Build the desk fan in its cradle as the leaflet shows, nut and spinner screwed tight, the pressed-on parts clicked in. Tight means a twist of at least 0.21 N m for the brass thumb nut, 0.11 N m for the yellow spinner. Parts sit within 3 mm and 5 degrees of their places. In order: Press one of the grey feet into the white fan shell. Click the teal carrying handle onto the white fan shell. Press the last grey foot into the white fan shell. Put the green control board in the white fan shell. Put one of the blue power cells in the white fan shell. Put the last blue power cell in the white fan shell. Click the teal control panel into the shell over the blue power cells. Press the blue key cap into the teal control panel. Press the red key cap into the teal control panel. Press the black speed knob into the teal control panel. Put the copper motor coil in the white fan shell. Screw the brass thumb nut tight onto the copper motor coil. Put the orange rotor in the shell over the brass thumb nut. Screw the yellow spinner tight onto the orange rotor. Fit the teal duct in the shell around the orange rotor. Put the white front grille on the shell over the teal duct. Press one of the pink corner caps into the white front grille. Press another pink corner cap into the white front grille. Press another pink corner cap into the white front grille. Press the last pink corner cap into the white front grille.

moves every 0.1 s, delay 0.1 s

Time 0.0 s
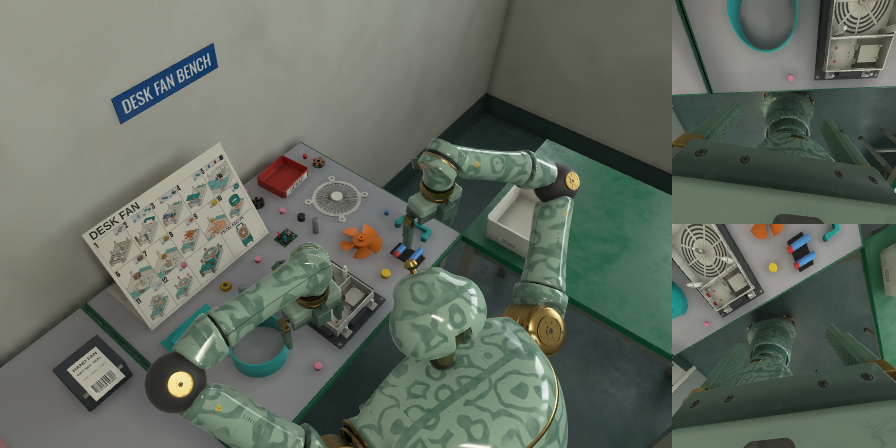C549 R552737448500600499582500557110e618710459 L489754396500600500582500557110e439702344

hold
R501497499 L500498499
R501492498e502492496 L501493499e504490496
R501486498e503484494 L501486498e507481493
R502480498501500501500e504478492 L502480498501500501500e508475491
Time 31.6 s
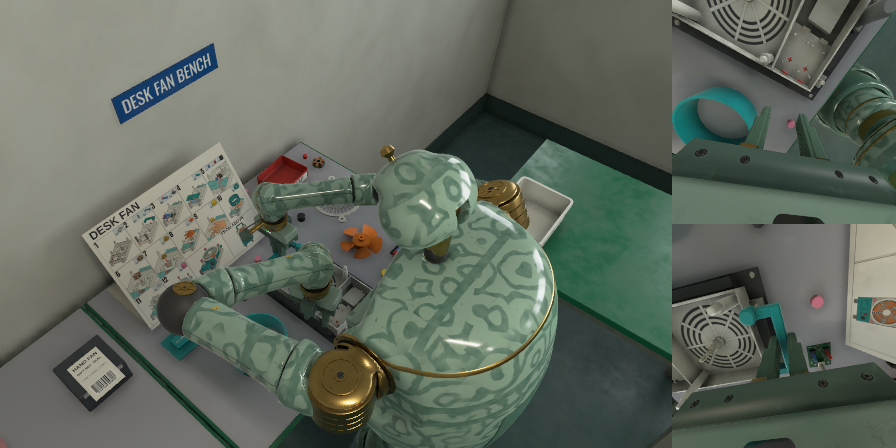C549 R461796478500600500423500564012e534738484 L490784420500600500591500458036e435705379

R500513499
R500509499500500501500
R501511499
R501513500
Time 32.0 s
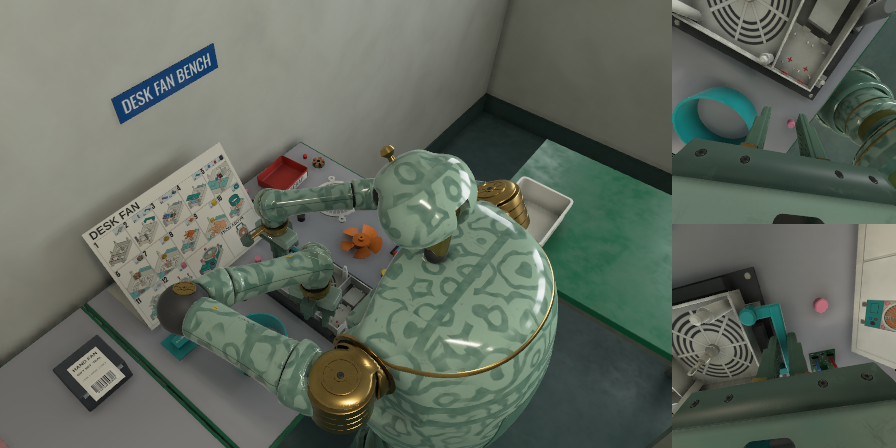C549 R461801478499600500424499565012e534740482 L490784420500600500591500458036e435705379

R500510499
R500503499
hold
hold
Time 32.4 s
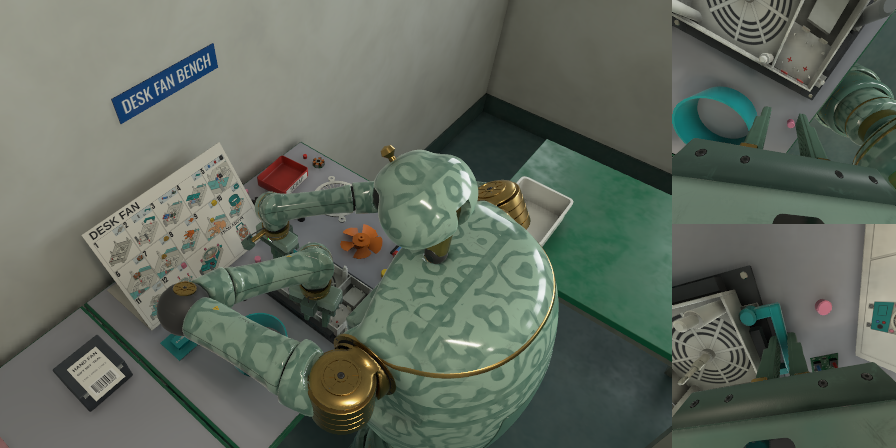C549 R461804478499600500424499565012e534742481 L490784420500600500591500458036e435705379

R501502500500500500510
R501502500500500500506
hold
hold
R500491499
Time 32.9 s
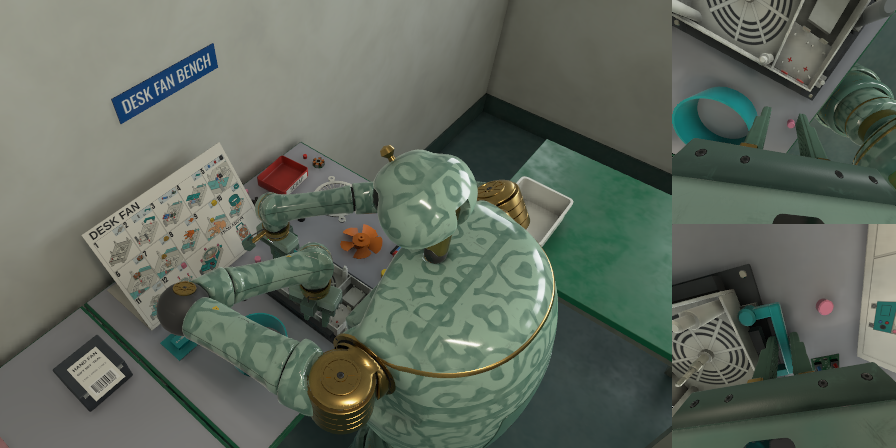C549 R461805478499600500424499565018e534742481 L490784420500600500591500458036e435705379

R500479499
R501476500500510500500
R501485500500526500500
R502493499500538500540
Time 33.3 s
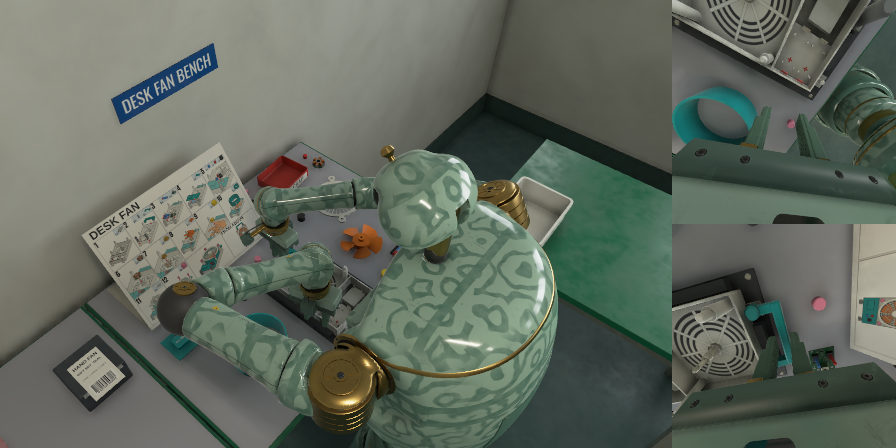C549 R462797478499600500431499572018e535739484 L490784420500600500591500458036e435705379

R502498498499542500540
R504500497499542500540
R505501496500542500530
R506500495500542500500
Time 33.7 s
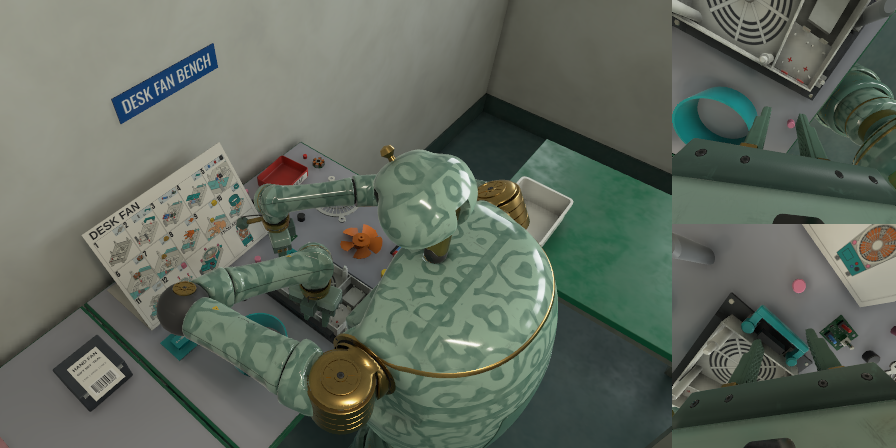C549 R463797477499600500486500599073e535739484 L490784420500600500591500458036e435705379

R506500494500542500500
R507500494500542500500
R509501493499542500500
R507502493499533500500
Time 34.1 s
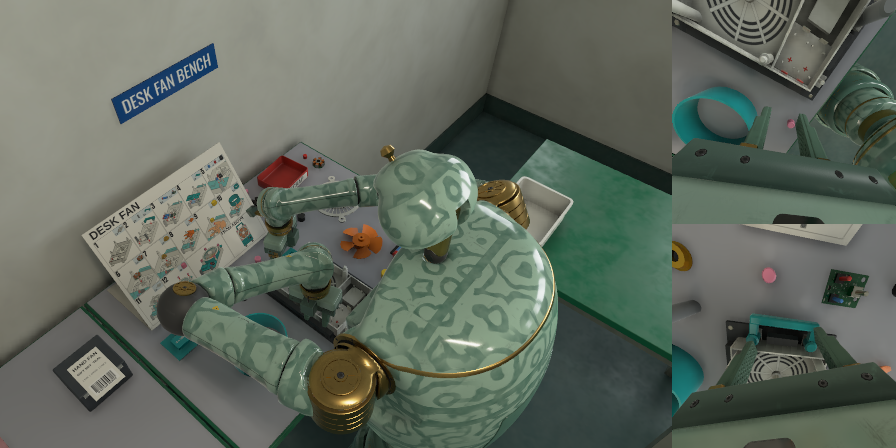C549 R465797475500600500539500592080e537740485 L490784420500600500591500458036e435705379

R504505496500516500500
R501507499
R500508500
R500506500
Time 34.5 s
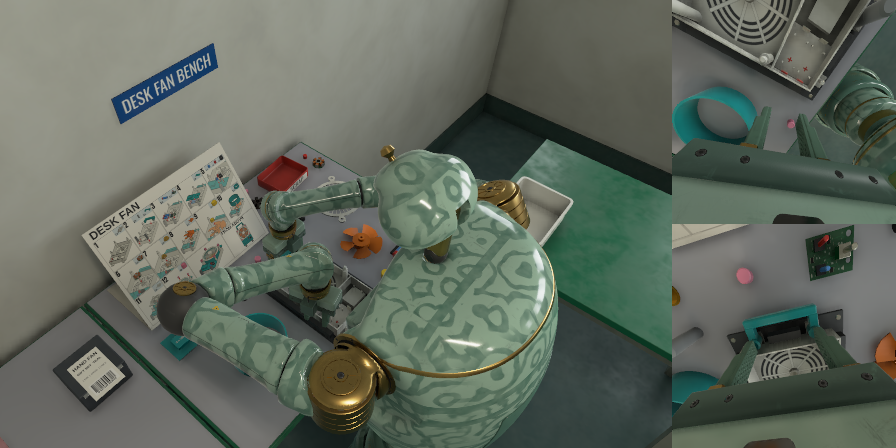C549 R467799474500600499565501576080e538741486 L490784420500600500591500458036e435705379

hold
R501504500500500499500
hold
hold
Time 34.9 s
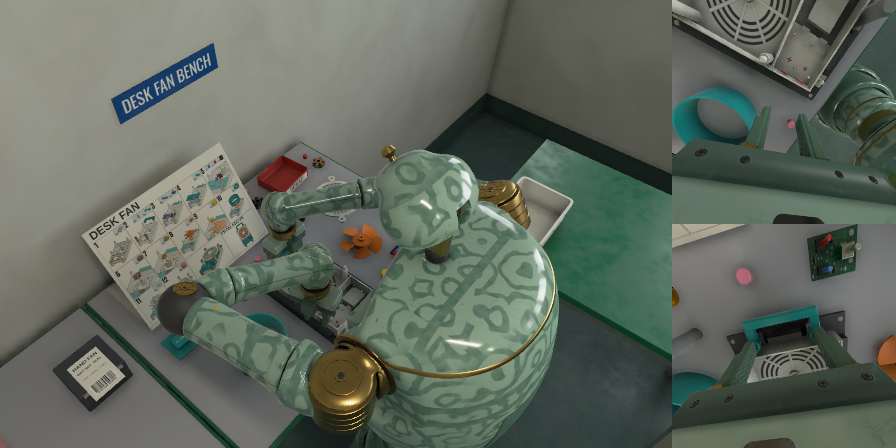C549 R467800474500600498565501576080e538741485 L490784420500600500591500458036e435705379

R501506500
R501509500
R501512500
R501514500
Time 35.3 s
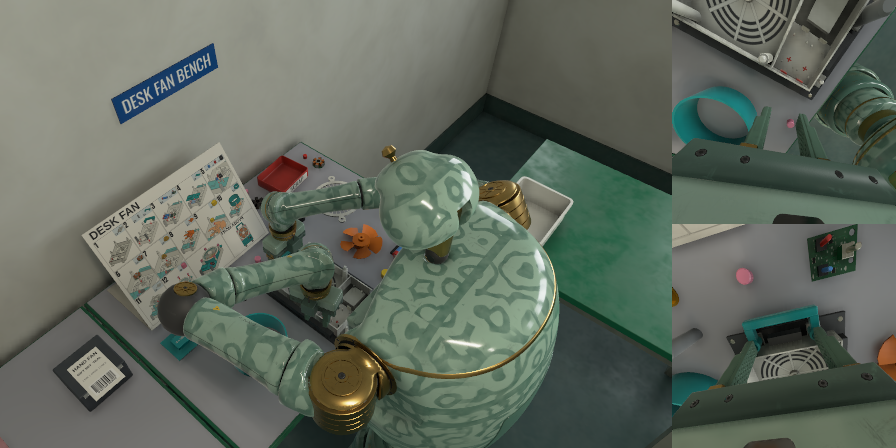C549 R467800474500600498565502576080e538741485 L490784420500600500591500458036e435705379

hold
hold
R501500500 L492494505
R501487501500498499500 L483490511
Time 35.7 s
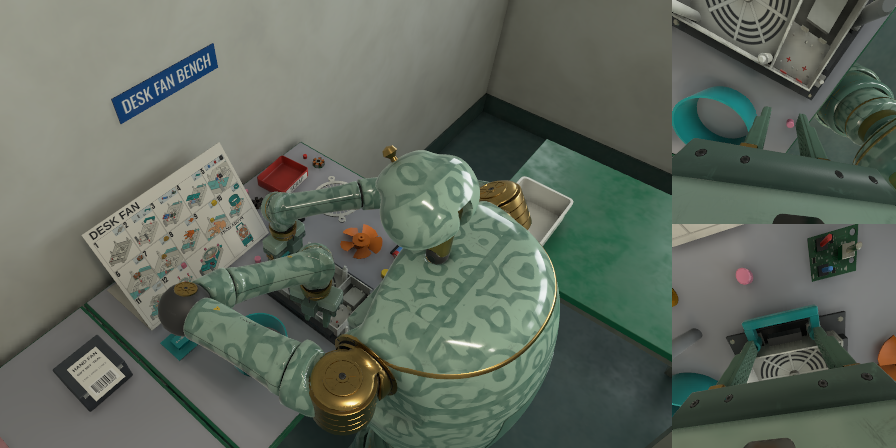C549 R467800474500600498565502576080e538741485 L490784420500600500591500458036e435705379

R500476506500490500500 L473493517
R500475513501480500460 L468501520
R499485520500470499460 L463506523
R498495525500463499464 L459507526
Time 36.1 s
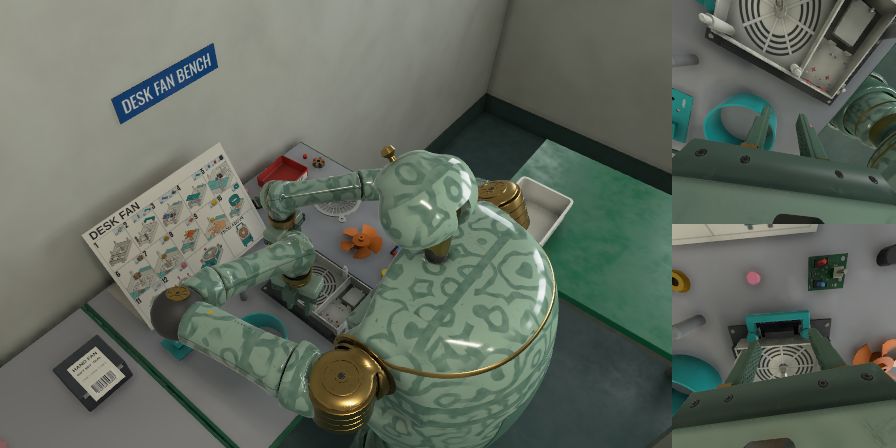C549 R466791479501600499541501591040e538737488 L476783429500600499591499458036e433705375

R498499527500461500500 L459507526
R499500526500461500500 L460507525
R500501525500460500500 L460507526
R499502526500460500500 L460507526
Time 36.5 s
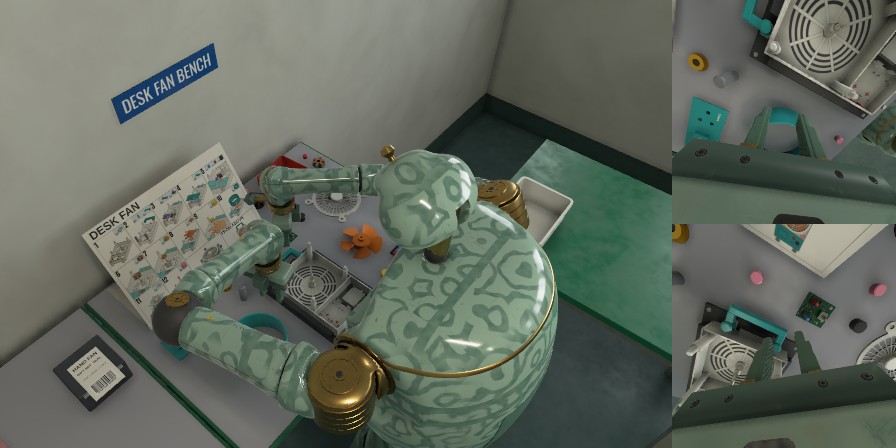C549 R466791489501600499492501600030e538736488 L460785439501600499591499458036e433708375

R499502526500460500500 L461507524
R499502525500461500500 L465506523
R499504523501465500500 L473504518
R499505519501470500500 L482503512
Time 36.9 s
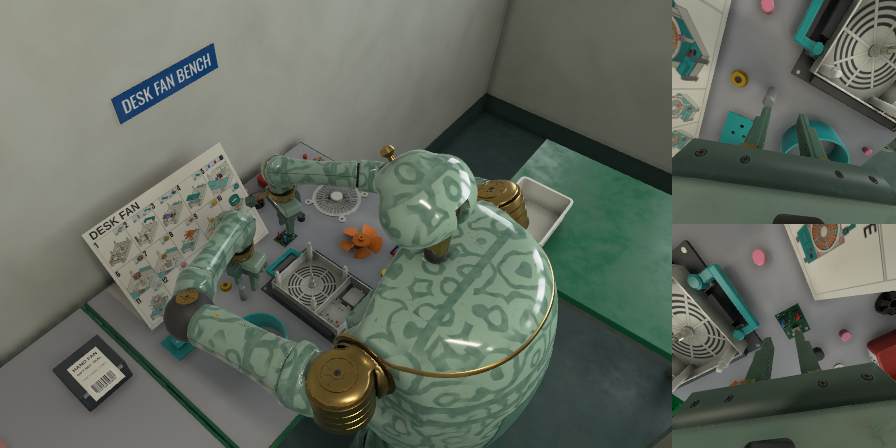C549 R465793501500600499434501575030e536735488 L443788450501600500591499458036e437713381

R500503511501482500500 L491501506
R500500503
L500499500
R500499500500500500500
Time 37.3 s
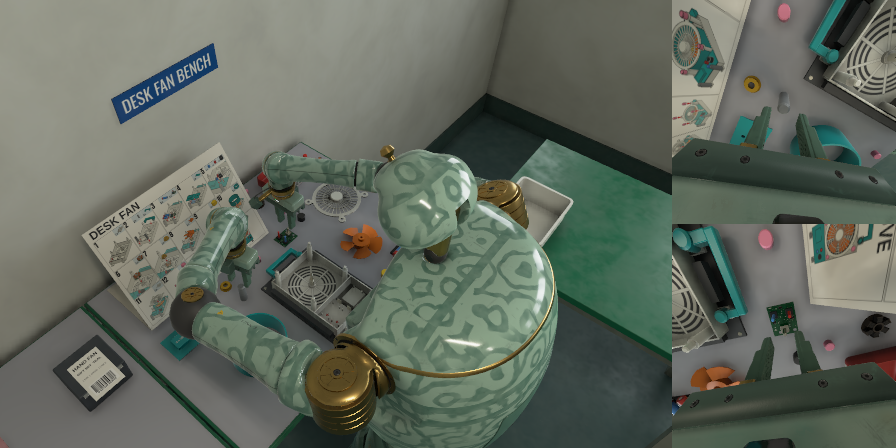C549 R465794504500600500423500563030e535734487 L441789452500600500591500458036e438714382

hold
hold
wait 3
R501499499
hold
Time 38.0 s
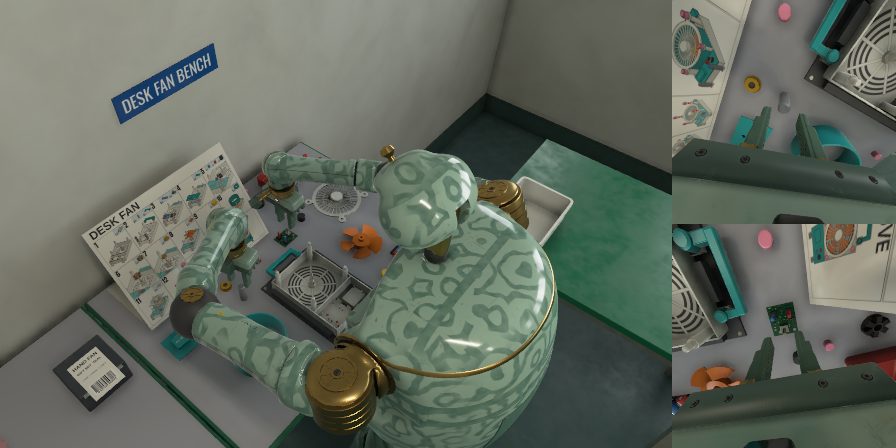C549 R465794504500600500423500563030e535734487 L441789452500600500591500458036e438714382

hold
hold
L501509501
L501519501
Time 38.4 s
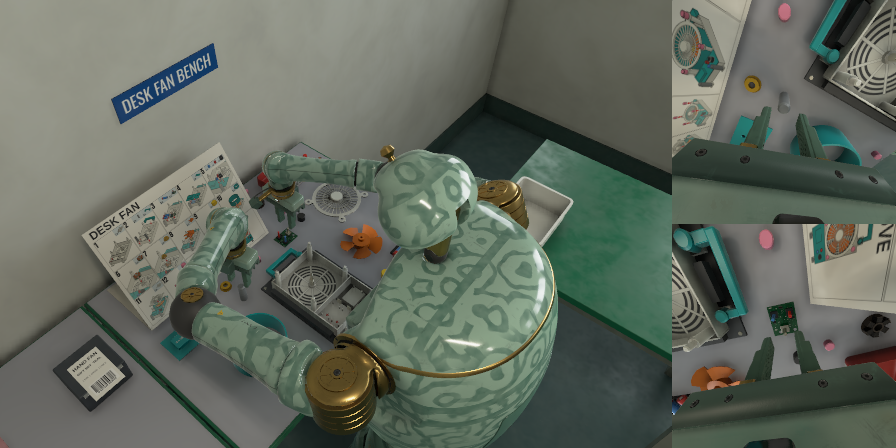C549 R465794504500600500423500563030e535734488 L441790452500600500591500458036e438715382

L500523501
L500520500
L501513500500500500500
L501507499
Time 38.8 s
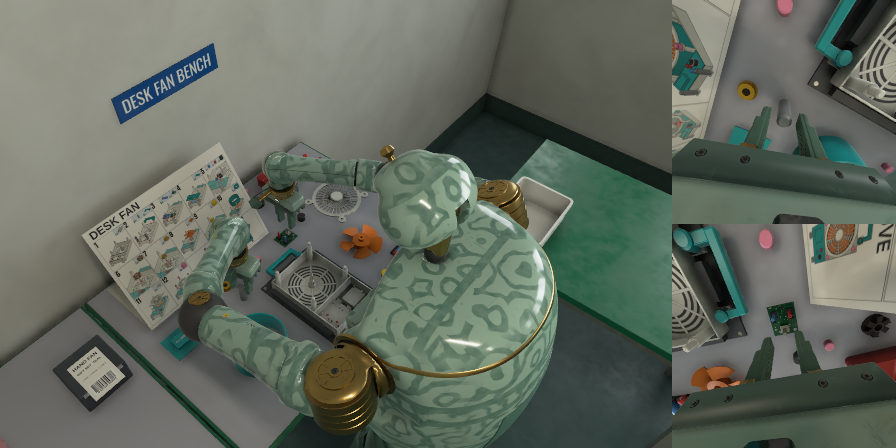C549 R465794504500600500423500563030e535734488 L441798452500600500591500458036e440720383

hold
hold
hold
L500499500500500500474
hold
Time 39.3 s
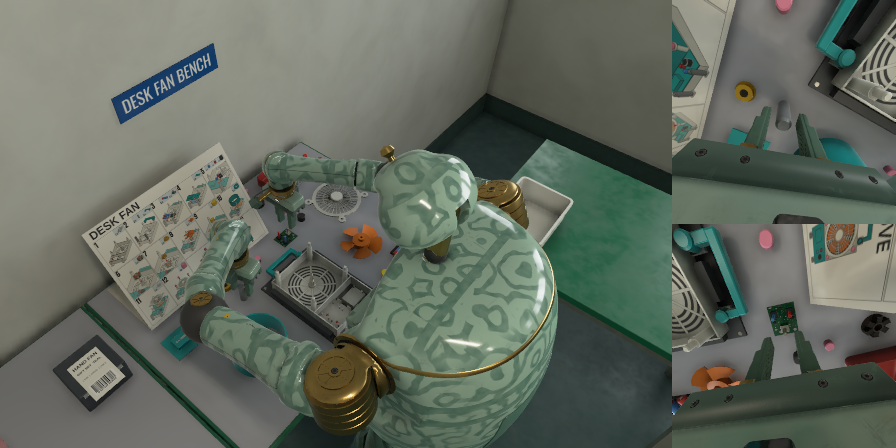C549 R465794504500600500423500563030e535734488 L441799452500600500591500458036e441721383

hold
hold
L502494499
L505484498500501500500
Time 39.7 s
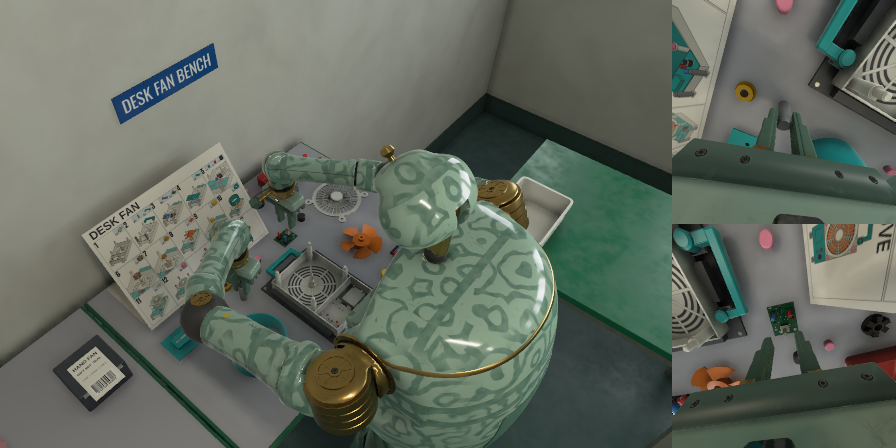C549 R465794504500600500423500563030e535734488 L441799452500600500591500458019e441721383

L514477494500502500500
L527477489500503500500
L536479485500504500500
L542481483500505500500
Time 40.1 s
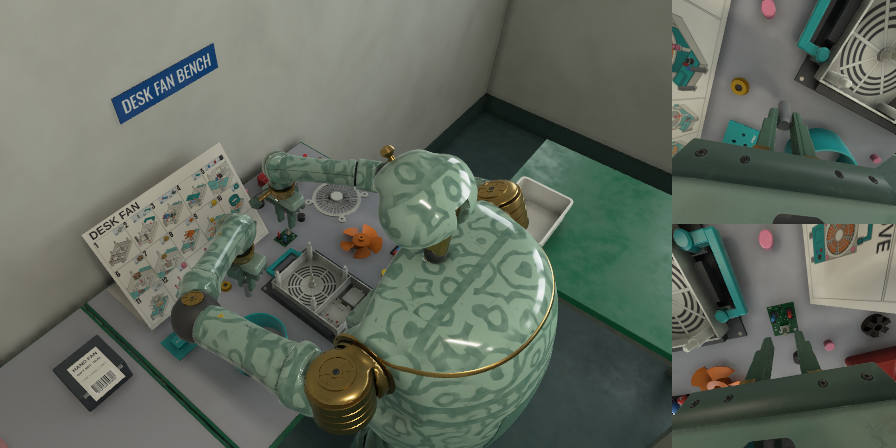C549 R465794504500600500423500563030e535734488 L447791450500600500589500455019e437715381

L544482482499505499500e496482497
L545482481499505499500
L546482481499505499500
L546482481500505500500
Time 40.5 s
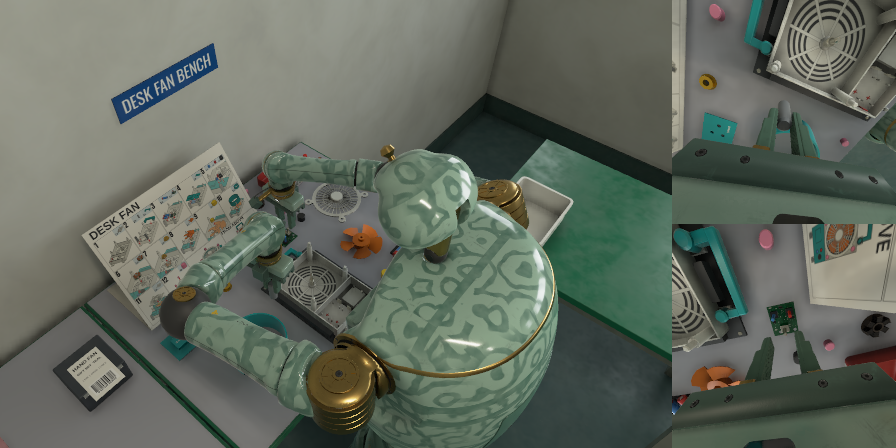C549 R465794504500600500423500563030e535734487 L465783442500600500586500449019e435708379

L545485482500505500500
L546490482499505499500
L547497481499505499500
L546507481500505500500
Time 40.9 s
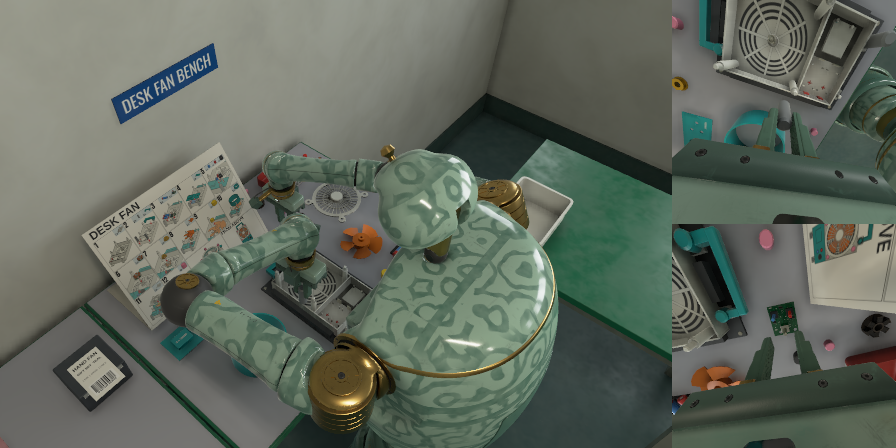C549 R465794504500600500423500563030e535734487 L487777433500600500582500442019e438702384

L544514482500505500500
L541517483500505499500
L531518487
L518517492500502500500
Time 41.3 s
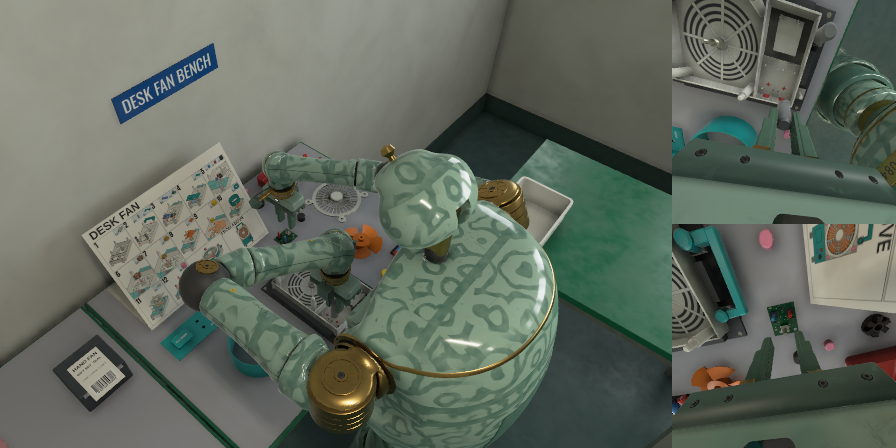C549 R465794504500600500423500563030e535734487 L503782427500600500578500437019e443705391

L508512496
L502505499
hold
L500500500
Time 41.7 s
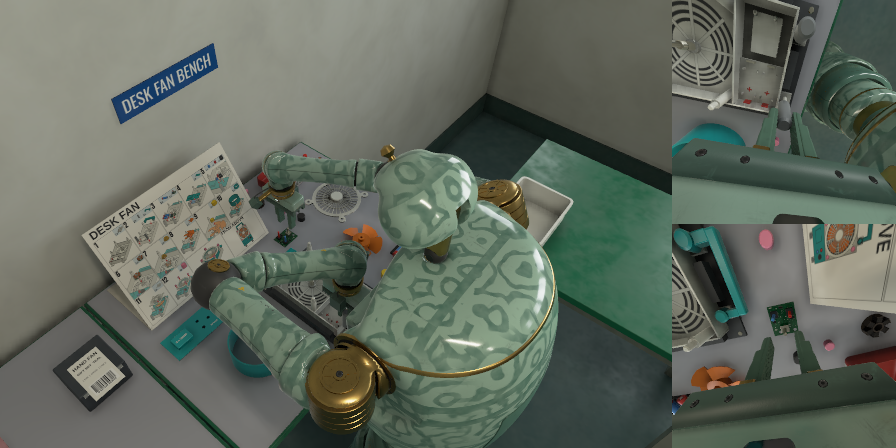C549 R465794504500600500423500563030e535734487 L507787425500600500577500436019e446709393

hold
hold
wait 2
R499512499499500501500 L501503498
R498523499499501502500 L501506498
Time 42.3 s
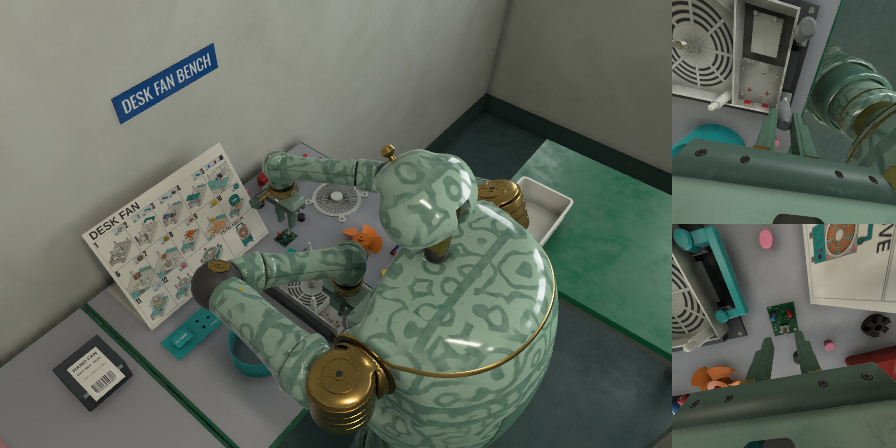C549 R465794504500600500423500563030e535734487 L508788425500600500577500436019e446709393

R499528499 L501507499500500499500
R500525500 L501507500
R500516499 L501509499
R500507499500500500476 L500512499
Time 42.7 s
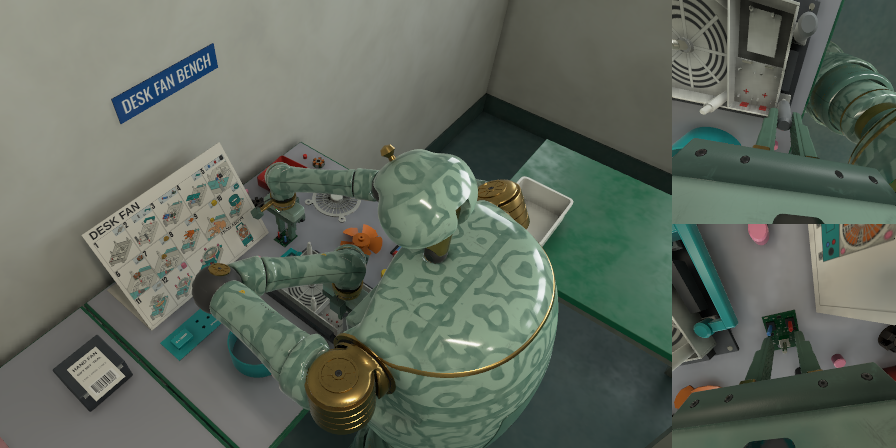C549 R464806504499600499423500564030e533738483 L508792424501600500577499436019e446712393

L500513499
R500500500 L500512499
hold
hold
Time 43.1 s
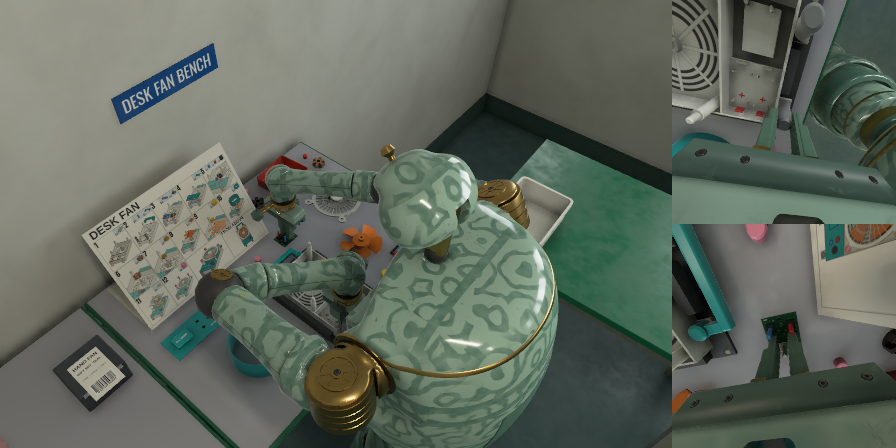C549 R464807504499600499423500564013e533738483 L508796424501600500577499436019e447715393

L501501499
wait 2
L501500499500500500510
L501500499500500500506
hold
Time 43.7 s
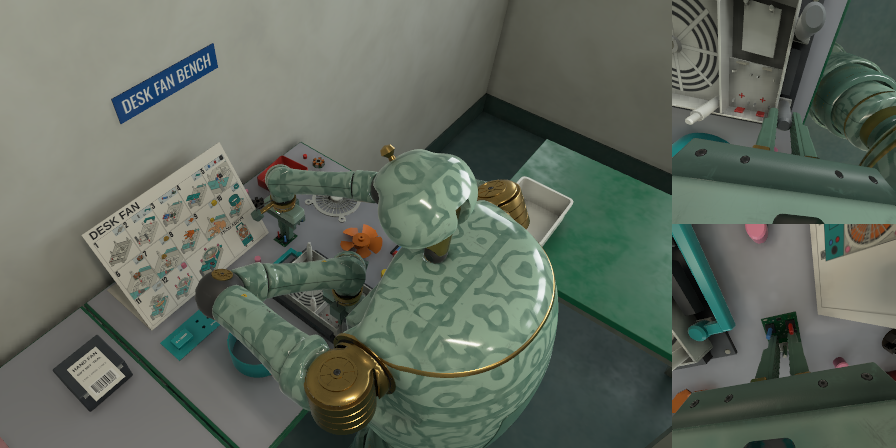C549 R464807504499600499423500564013e533738483 L508796424501600500577499436020e447716393

L500500500
L500492500
L500478500
L497476503
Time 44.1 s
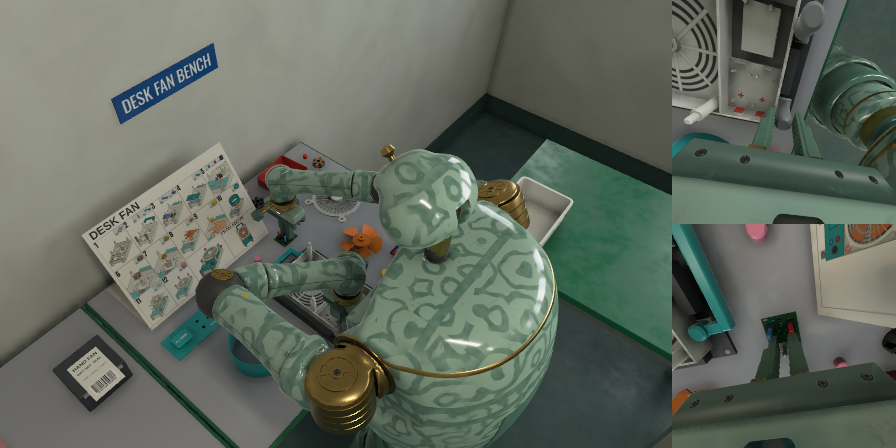C549 R464807504499600499423500564013e533738483 L508795424501600500577499436025e447715393

L491488508e495494496
L489501509
L494508505
L499511501
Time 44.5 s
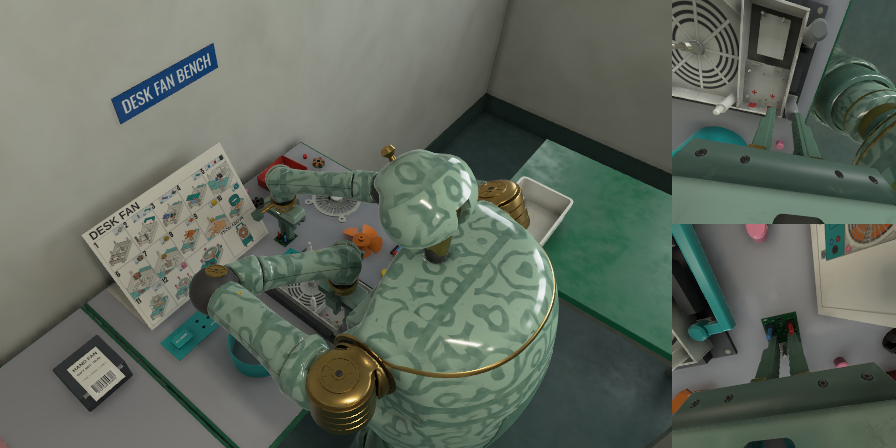C549 R464807504499600499423500564013e533738483 L505790427501600500577499436025e445711392

L501512499
L500514499
L500515500
L500515499500500501500
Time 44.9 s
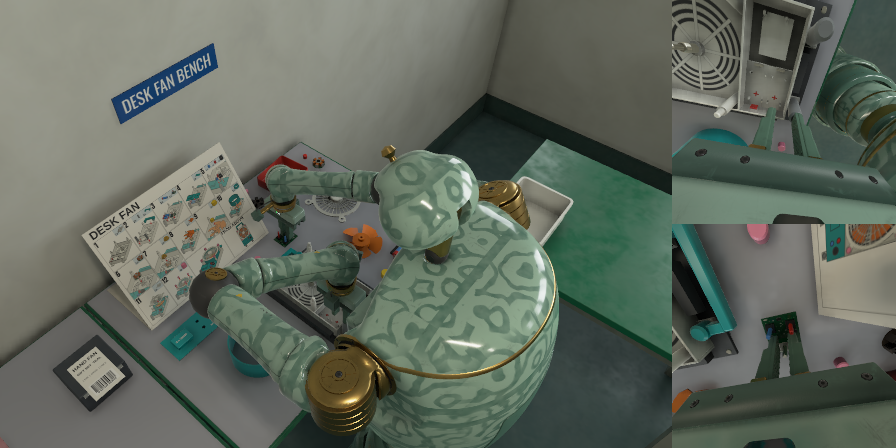C549 R464807503499600499423500564013e533738483 L504791427501600500576499436024e445712391

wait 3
L500515500
hold
hold
R501489499 L500502500
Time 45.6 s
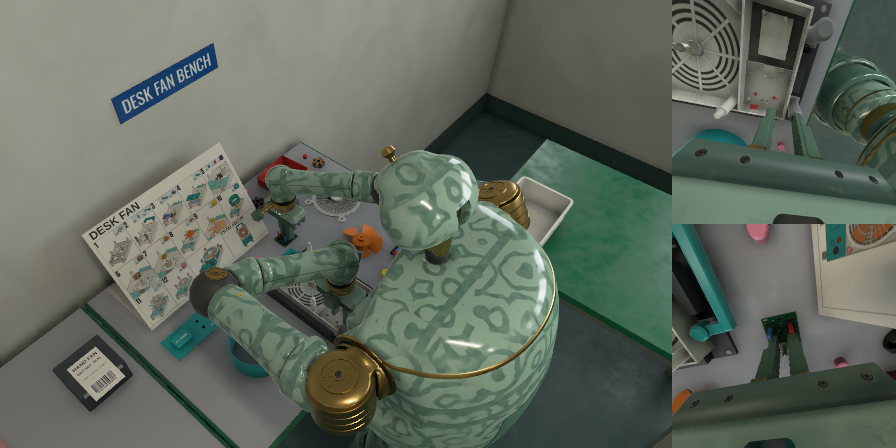C549 R464807503499600499423500564013e533738483 L504791427502600499576498435024e445712392

R504477496 L498490500
R511467488 L489481499
R518463479 L478480498501500501525
R523462474 L465489498
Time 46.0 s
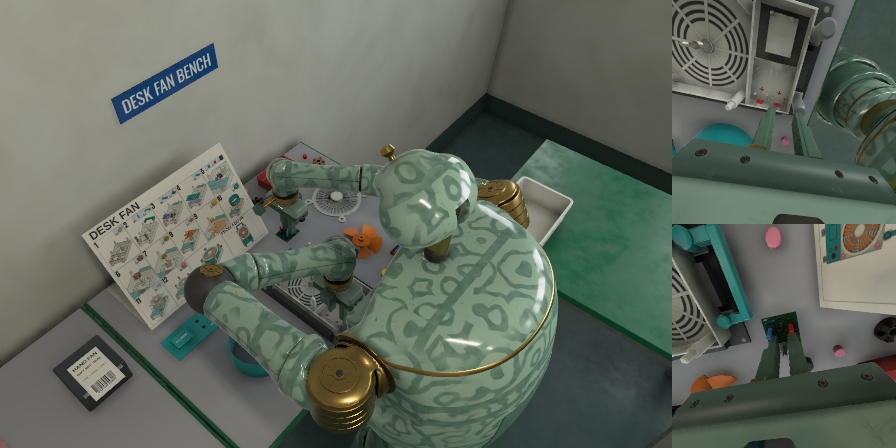C549 R469794499498600500423499564013e542738490 L499785427500600499577499436042e442707389

R525464473 L454498498
R527470470 L449502497
R529476466 L448502497
R532487463 L449502497
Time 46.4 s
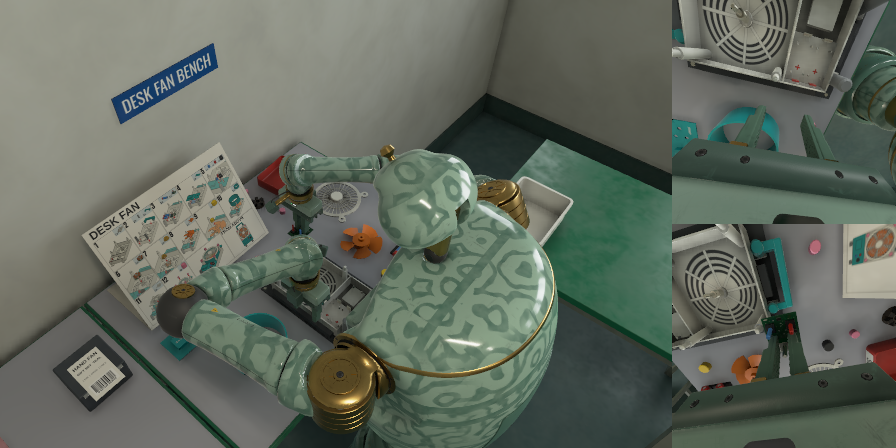C549 R478782488498600500423499564013e550736496 L481785426501600500576499435050e435706378

R534496462 L449502498500501500500
R535500461 L449502498
R535501460500501499500 L448501498500500501500
R536501460 L449501497
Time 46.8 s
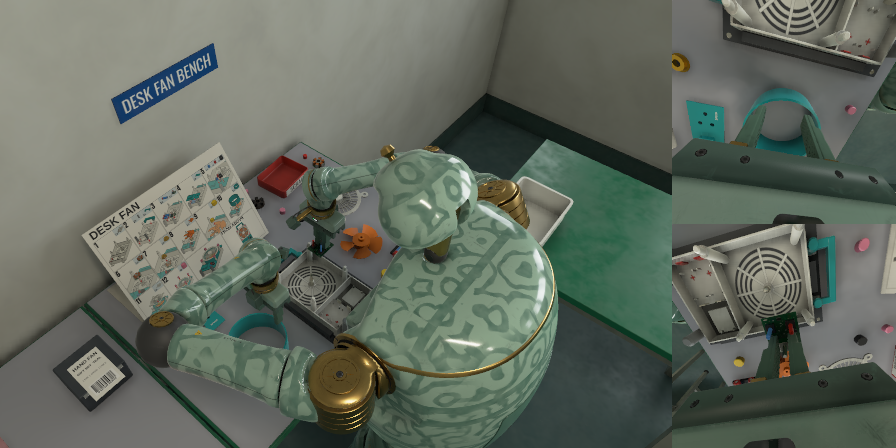C549 R493779472498600500423499564013e559734500 L459786426501600500576499435050e429707365

R535501461 L449502497
R532505464e507506499 L449503497
R528512468e506512495 L448504498
R521524476e508519491 L450509498
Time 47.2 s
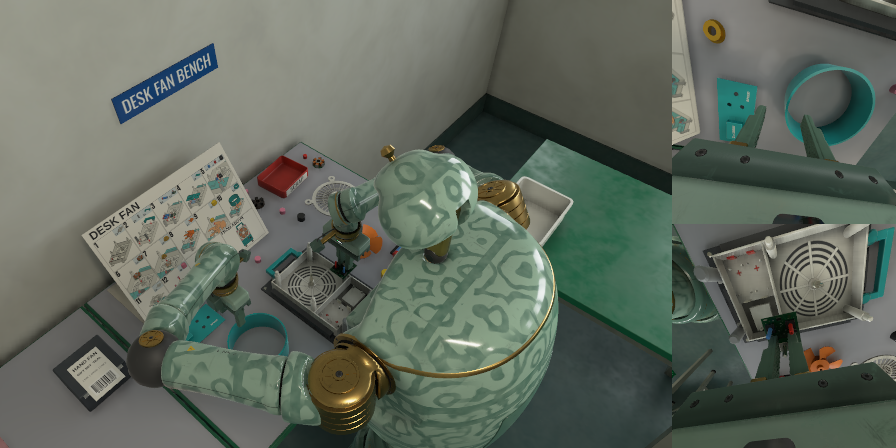C549 R508782455499600501424499565013e564736501 L434787424501600500576499435050e426709356

R514533484499500499500e510524488 L452515498500501501500
R508530491e510522489 L454519498
R504521496 L458521498
R501511498 L469519499
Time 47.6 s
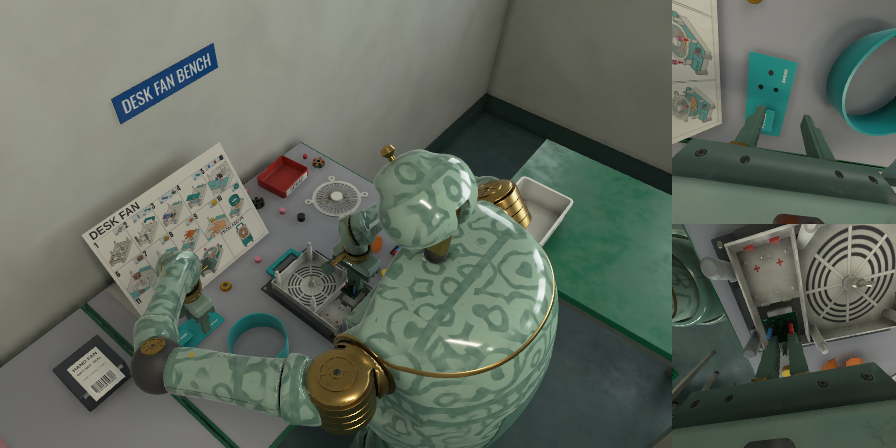C549 R512793451500600500424500565013e568744497 L416793424501600499575499434050e427713356

L481515499
L491508500
hold
hold
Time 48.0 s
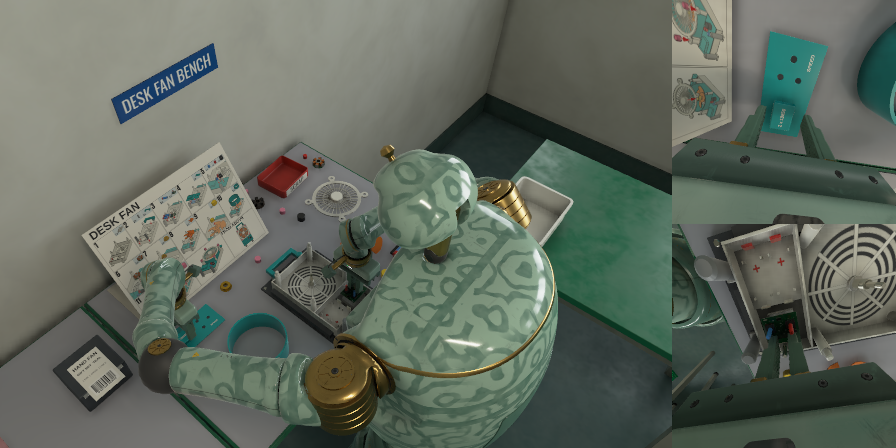C549 R512795450500600500424500565013e569745496 L408799423500600500575500434050e428718358

hold
hold
R501506501
R501512501500499501500
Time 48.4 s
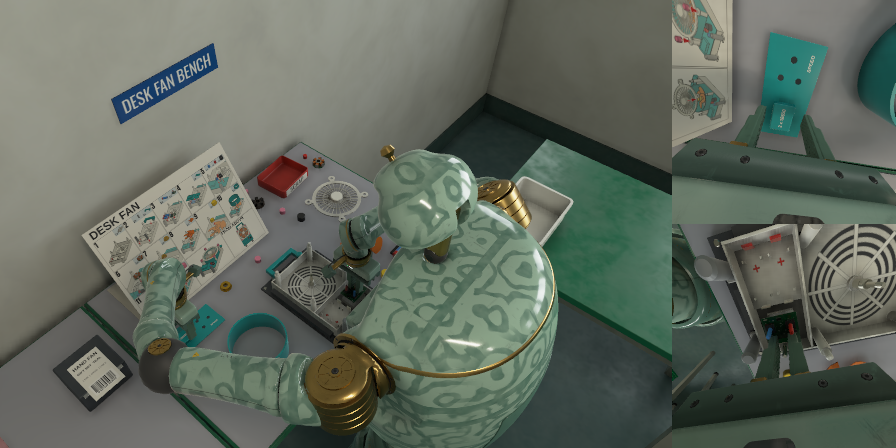C549 R512796451500600500424500565013e569746496 L408799423500600500575500434050e428718358

R501511500
R500506500
R500505500
R500505500
